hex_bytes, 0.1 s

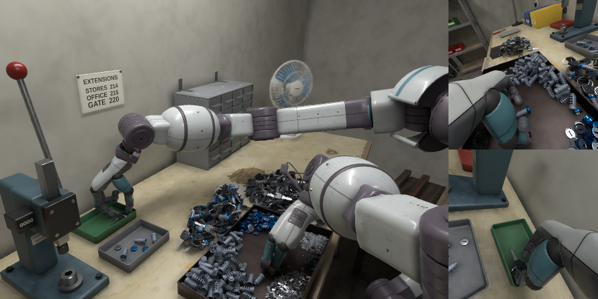R -301 511 759, 20 98 4, -97 21 -13, 18, tips 21 31 153, 23 84 154, 9 54 93. L 132 538 600, -22 96 16, 49 -3 87, 17, tips 24 -32 133, 26 -84 134, 8 -54 93. Camera 1290, 1 38 93, 100 -3 0

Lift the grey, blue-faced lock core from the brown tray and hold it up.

7FF800800800800800D678008008007FE80D802800800800803802810800800800DBC800800800800800800800800800
